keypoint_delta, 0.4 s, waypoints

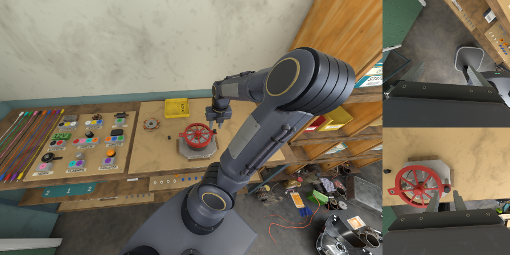R 121 553 438, 0 100 0, 99 0 11, 34. L -564 412 -113, 0 100 0, 73 0 68, 110. Base. Head -43 52. Camera 739, 0 79 61, 100 0 0

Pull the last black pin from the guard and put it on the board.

R501536503 L500500500 B500500500
